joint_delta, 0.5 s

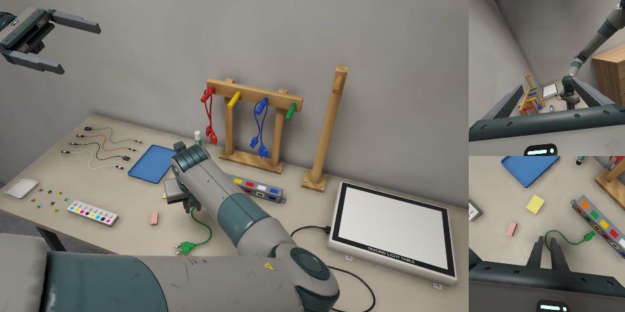R joints 45 39 -71 102 -131 67 20, 594 -156 851, 25 23 -94, 65 -76 -1, 19. L joints 35 24 -6 103 -73 79 -60, 601 102 1264, 7 -100 -7, -96 -5 -26, 128. Torso joints 863. Camera 114 -499 1571, 67 30 -67, 41 -91 0

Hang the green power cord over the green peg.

R483475493448486469483500
